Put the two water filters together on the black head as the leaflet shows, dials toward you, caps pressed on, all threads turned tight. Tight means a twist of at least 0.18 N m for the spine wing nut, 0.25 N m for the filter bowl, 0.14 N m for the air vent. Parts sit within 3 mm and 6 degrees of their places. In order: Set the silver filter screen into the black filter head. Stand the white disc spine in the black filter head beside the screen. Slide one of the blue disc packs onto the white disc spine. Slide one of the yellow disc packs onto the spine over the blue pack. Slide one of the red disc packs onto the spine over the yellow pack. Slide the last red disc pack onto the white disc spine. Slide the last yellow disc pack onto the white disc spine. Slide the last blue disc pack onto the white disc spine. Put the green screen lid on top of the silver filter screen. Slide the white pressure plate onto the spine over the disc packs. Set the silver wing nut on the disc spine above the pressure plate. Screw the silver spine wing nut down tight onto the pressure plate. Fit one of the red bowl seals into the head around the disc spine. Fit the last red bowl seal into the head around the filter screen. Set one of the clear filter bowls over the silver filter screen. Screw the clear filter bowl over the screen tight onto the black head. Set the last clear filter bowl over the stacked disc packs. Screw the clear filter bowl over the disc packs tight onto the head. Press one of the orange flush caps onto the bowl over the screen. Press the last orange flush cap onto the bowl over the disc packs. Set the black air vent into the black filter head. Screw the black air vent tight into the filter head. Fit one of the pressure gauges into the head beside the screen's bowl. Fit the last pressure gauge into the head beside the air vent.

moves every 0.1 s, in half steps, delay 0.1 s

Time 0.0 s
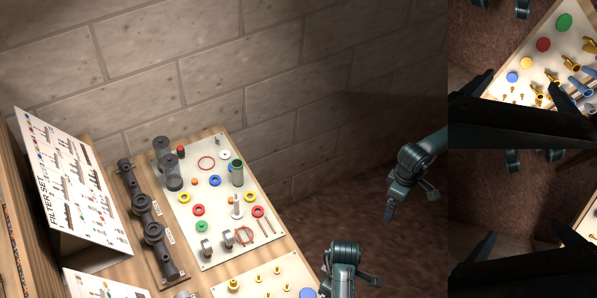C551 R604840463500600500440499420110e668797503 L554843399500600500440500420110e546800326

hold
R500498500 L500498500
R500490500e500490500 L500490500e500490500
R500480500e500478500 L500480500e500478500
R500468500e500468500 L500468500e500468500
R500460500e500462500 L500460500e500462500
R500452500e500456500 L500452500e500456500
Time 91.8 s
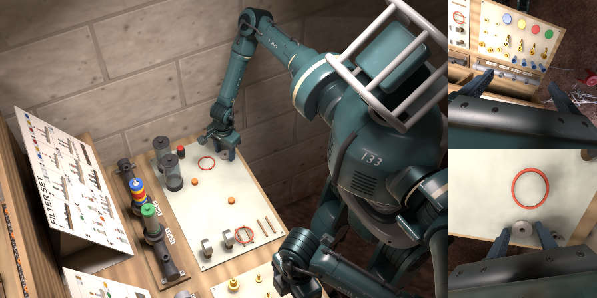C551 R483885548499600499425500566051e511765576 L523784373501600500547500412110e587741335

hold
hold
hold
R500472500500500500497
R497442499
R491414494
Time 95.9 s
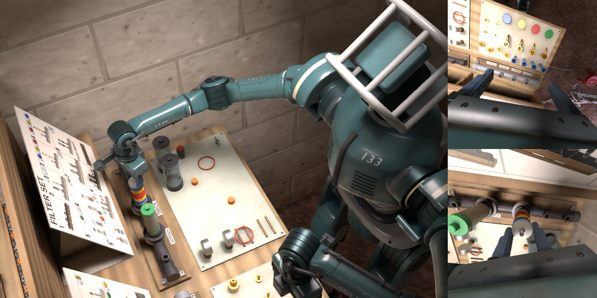C551 R418841490500600498430501571039e482790532 L523784373500600500547500412110e587741335

hold
hold
hold
hold
R501472502
R507448510500496500500
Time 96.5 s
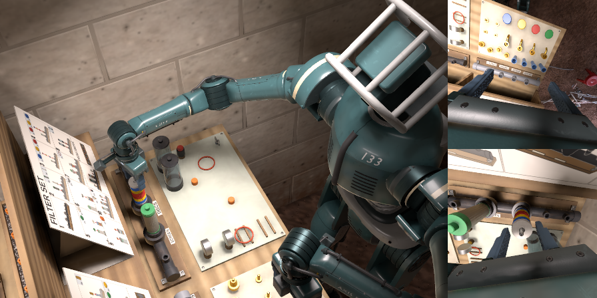C551 R418841491500600498430501571052e482790532 L523784373501600500547500412110e587741335

R529454536500482500500
R552486564502468499480
R563514578502462499500
R566528581500460500500
R567534580499460498500
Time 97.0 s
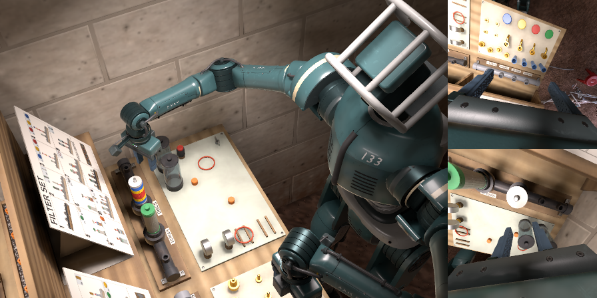C551 R428836504500600499416501554036e488787547 L523784373501600500547500412110e587741335

R567534580501460497500
R566534581502460499500
R566534581500460500500
R566532581499462498500
R566532578499462498500
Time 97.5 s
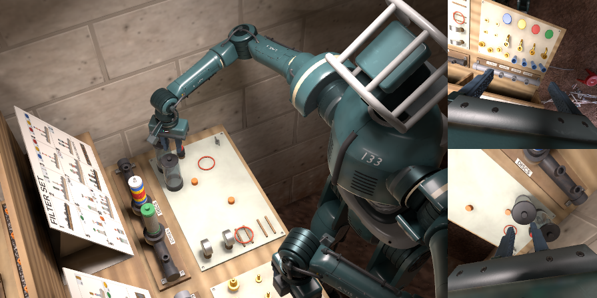C551 R445845525500600499402500521032e503776569 L523784373501600500547500412110e587741335

R566534578500462500500
R565534580500460500500
R565532580499460498500
R565532580499462498500
R565536580500462500500
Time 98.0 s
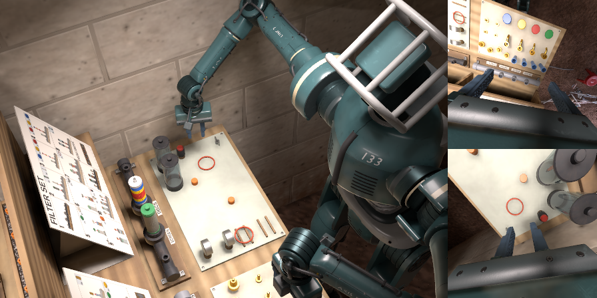C551 R462854546500600498401500486032e513752576 L523784373501600500547500412110e587741335

R560544576500464500500
R549564563500470500500
R535582546500476500500
R521580524
R508560509
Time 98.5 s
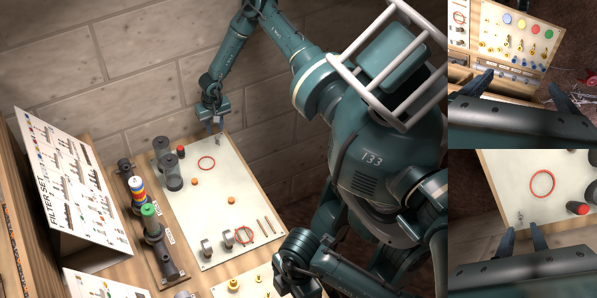C551 R475870562500600498408499460032e514749576 L523784373500600500547500412110e587741335

R503532501
hold
R497500499
R497500499500498500500
hold
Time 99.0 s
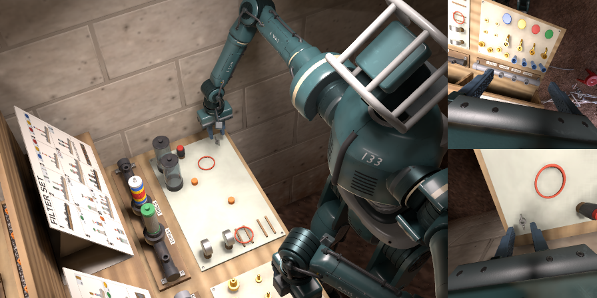C551 R476876563500600499408499460032e513755577 L523784373500600500547500412110e587741335

R500500500
R500502500
R500520500
R500538500
R502544499
R500538500
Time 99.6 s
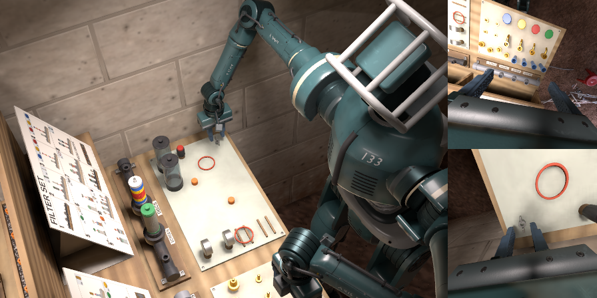C551 R476880563500600499409499459032e512759576 L523784373500600500547500412110e587741335

R500522500
R500508500
hold
R500500500500500500480
hold
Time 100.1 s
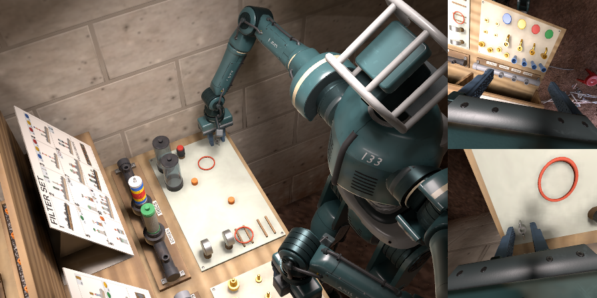C551 R476885563500600499409499459032e511764576 L523784373500600500547500412110e587741335

hold
hold
hold
hold
R500470500
R499438498
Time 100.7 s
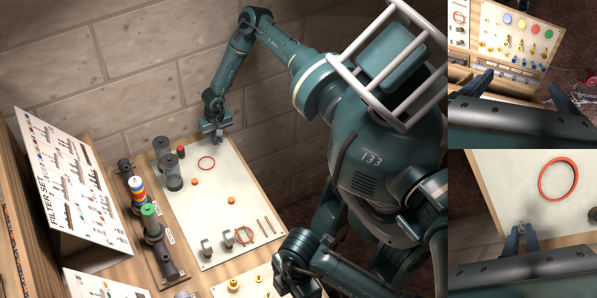C551 R476885563500600499409499459015e511764576 L523784373501600500547500412110e587741335

R493408493500504500500
R485398481500506500500
R470404462500512500500
R455420443499518498500
R444438429501522497500
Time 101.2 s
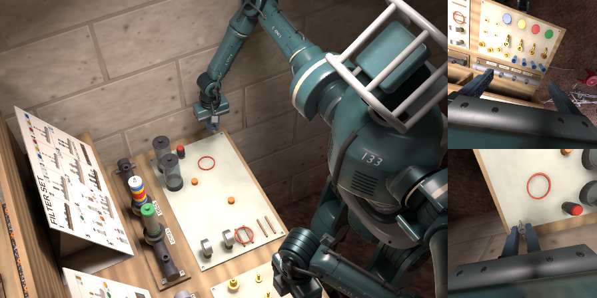C551 R472863559499600499407499463015e514747576 L523784373501600500547500412110e587740335

R435452420500524500500
R433460417500526500500
R430460417500526500500
R430460417501526502500
R432462418501526502500
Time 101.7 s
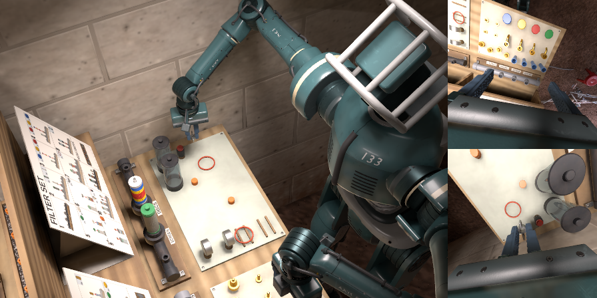C551 R456849538501600498401500485015e511757576 L523784373501600500547500412110e587741335

R430460417500526500500e454600456
R432460418500526500500e446588440
R433458417500526500500
R434460419500526500500
R433460417501526502500
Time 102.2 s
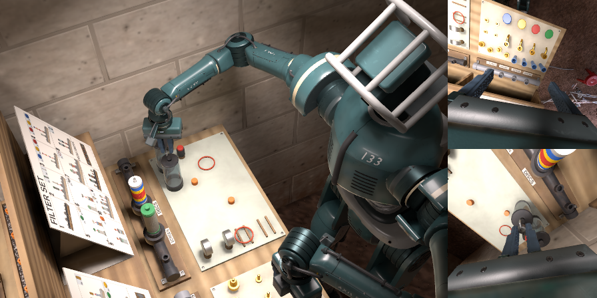C551 R439839517501600498400501508015e499782563 L523784373500600500547500412110e587740335

R432460415501526502500
R433462417500526500500
R437466422498524501500
R453492443498518501500
R472518468501510502500
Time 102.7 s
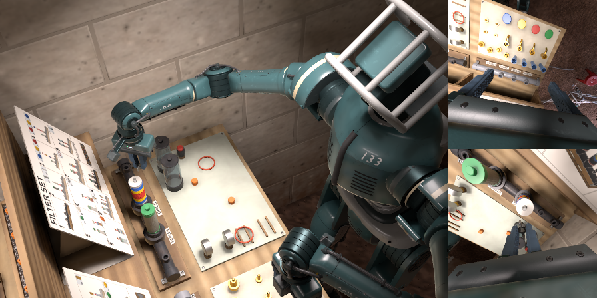C551 R422829495501600498405502530015e483787538 L523784373501600500547500412110e587740335

R488522489501504502500
hold
R501502502
hold
hold
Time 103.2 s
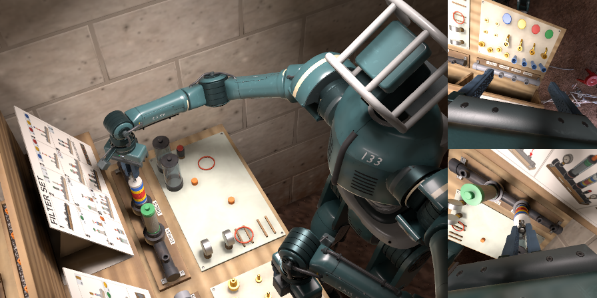C551 R418831491500600499406501535015e481787532 L523784373500600500547500412110e587740335

hold
R500510500
R500522500
R500526500
R500522500
R501518502
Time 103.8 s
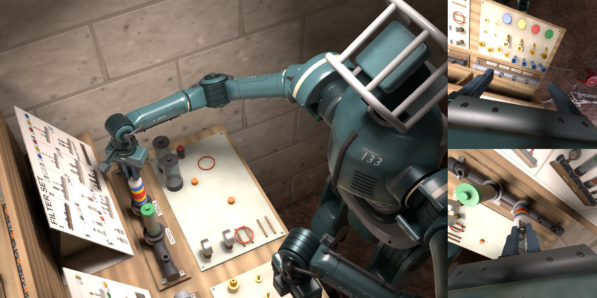C551 R418835491500600498406501535015e481788532 L523784373501600500547500412110e587740335

R501522502
R498518501
hold
hold
hold
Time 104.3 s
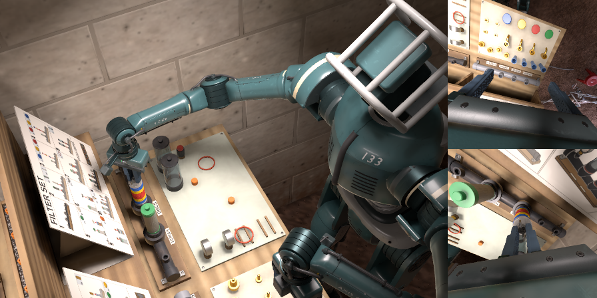C551 R418838491500600498406501535015e482789532 L523784372500600500547500412110e587740335

R498502501500548500500
R498502501500594500500
R498502501500616500500
R497502502500616500500
R497502502500618500500
